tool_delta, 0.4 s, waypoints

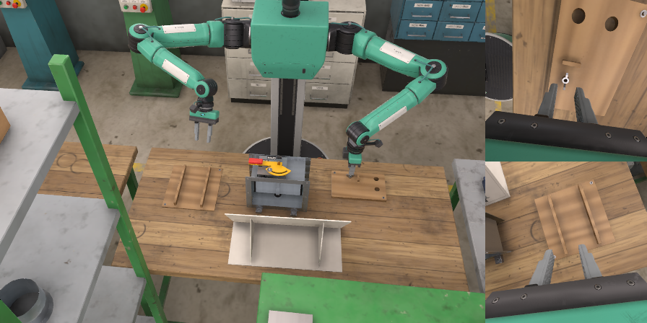R -214 1383 1370, -13 88 -46, -96 0 26, 40. L 395 1511 1295, 0 100 0, -10 0 -99, 28. Base. Camera 1579, -3 75 67, 100 4 0

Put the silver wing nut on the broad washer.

R500500500 L500498539500500501500 B500500500
